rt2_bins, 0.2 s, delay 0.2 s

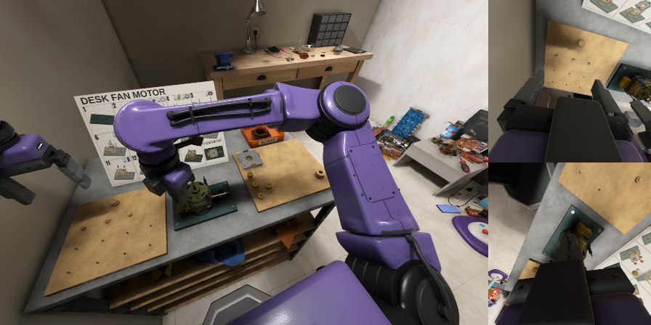R 393 29 117, 0 0 -100, 75 66 0, 7. L 478 269 178, 0 0 -100, 0 -100 0, 94. Base. Head -23 46. Camera 124 -31 476, 64 -27 -72, -39 -92 0

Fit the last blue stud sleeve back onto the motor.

0 128 128 122 128 128 128 255 128 128 128 128 128 128 0 128 128 128 128 128
